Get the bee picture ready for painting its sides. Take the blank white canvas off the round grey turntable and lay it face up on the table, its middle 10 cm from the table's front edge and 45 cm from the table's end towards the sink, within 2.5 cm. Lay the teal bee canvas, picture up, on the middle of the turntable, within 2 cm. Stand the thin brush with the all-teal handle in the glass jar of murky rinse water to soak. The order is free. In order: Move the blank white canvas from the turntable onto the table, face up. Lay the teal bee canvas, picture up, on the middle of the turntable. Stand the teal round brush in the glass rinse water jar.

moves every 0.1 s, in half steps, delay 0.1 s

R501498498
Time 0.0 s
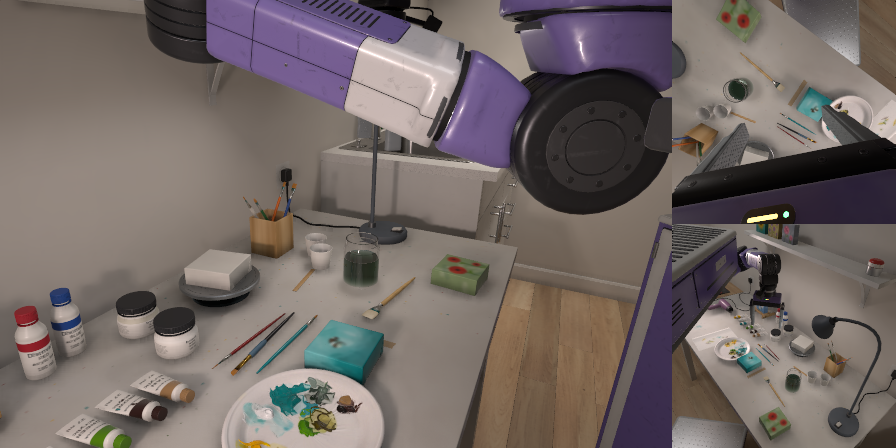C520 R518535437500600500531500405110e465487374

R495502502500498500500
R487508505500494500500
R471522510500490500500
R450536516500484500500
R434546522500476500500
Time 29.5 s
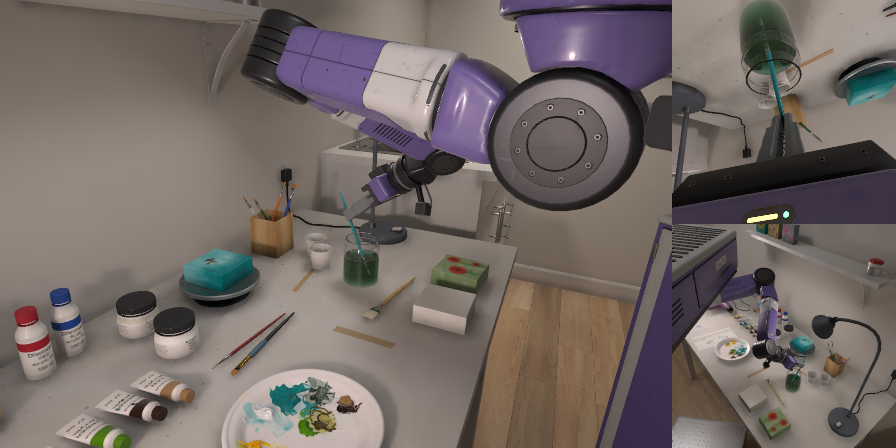C520 R508584483440564547439500421005e483502414

R504518495499500502525
R504510497
hold
hold
hold
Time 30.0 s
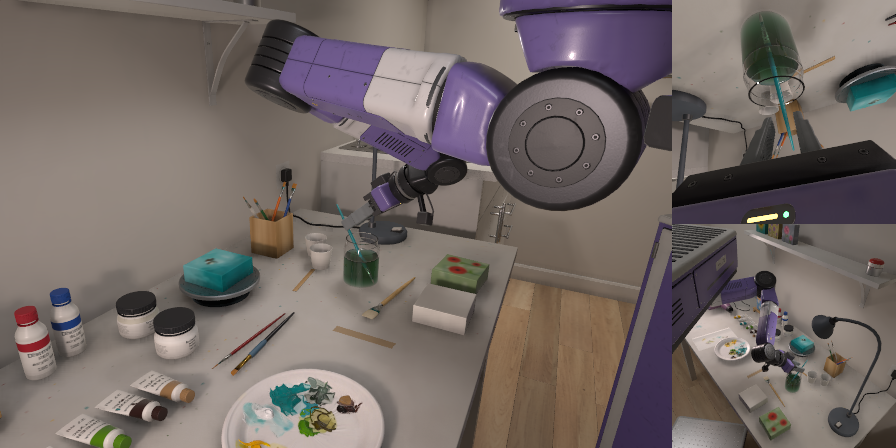C520 R509588483439564547439499421030e483505416

hold
R507490494502500501509
R515478487502500501533
R526460477
R537442469500500500533
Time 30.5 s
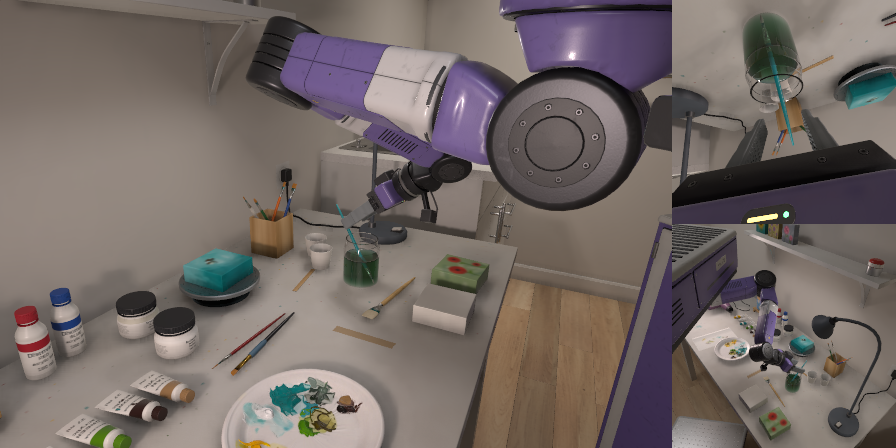C520 R511585481439564547439500421062e484504416

R541428464
R544420463500500500520
R540424466
R536434471498500499506
R527452480
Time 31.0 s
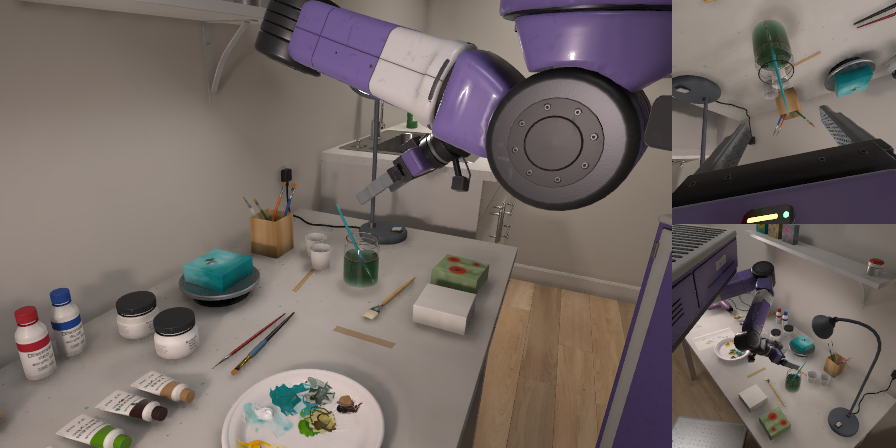C520 R522566472439564548438500421110e487492416

R517468488
R508486493
hold
R500498500
hold
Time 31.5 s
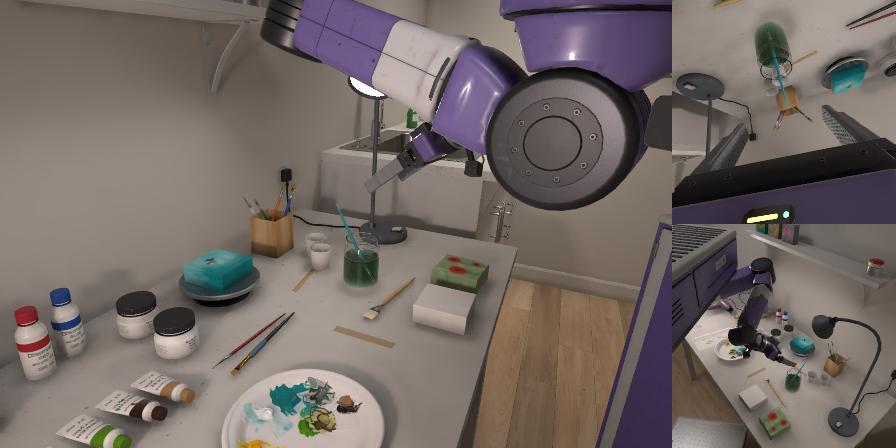C520 R525560470440564547438500421110e489488416

hold
hold
hold
hold
hold
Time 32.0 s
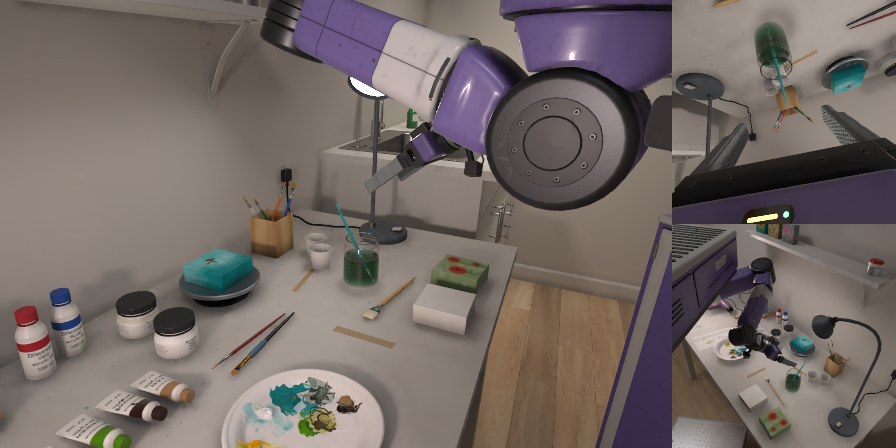C520 R525560470440564547438500421110e489488417

done
